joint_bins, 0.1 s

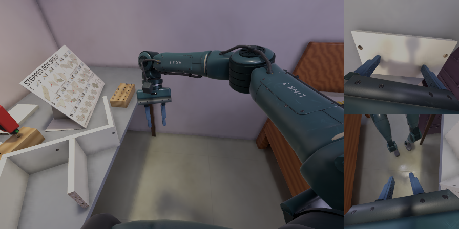R joints 90 19 -103 57 -63 97 -132, 503 -133 174, -45 10 -89, 20 98 1, 40. L joints 38 74 -57 44 -93 62 -137, 351 725 31, 4 15 -99, -96 27 0, 110. Torso joints 404. Base. Head -22 42. Camera 106 -33 578, 69 -28 -67, -37 -93 0

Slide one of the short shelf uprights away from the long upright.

128 129 128 129 128 128 128 92 129 132 129 134 128 131 130 254 128 128 128 128 128 128
